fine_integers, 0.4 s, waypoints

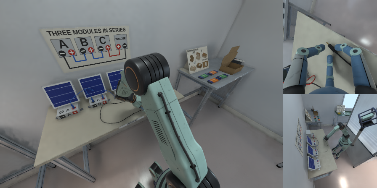R 376 -253 894, -27 -65 -71, 28 65 -71, 31, tips 0 -23 147, 20 12 147, -20 12 147. Base. Camera 38 149 1443, 54 -55 -63, -71 -70 0
37565,-25257,89406,-5502,-27198,11273,3064,0,-2308,14657,2032,1180,14661,-2035,1155,14665,0,0,0

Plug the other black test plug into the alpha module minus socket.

37090,-26295,88086,-5487,-27219,11275,2657,0,-2054,14554,1632,930,14511,-1635,955,14515,6,32,0
